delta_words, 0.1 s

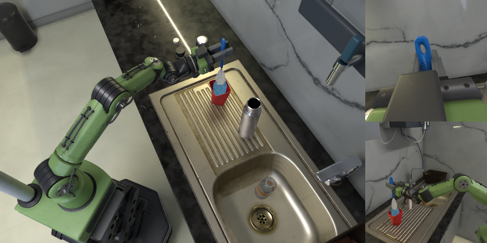R 108 750 715, 93 -12 36, 36 0 -93, 24. Camera 1905, -6 87 49, 100 7 0

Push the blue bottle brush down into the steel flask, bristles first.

R up 45 close 24
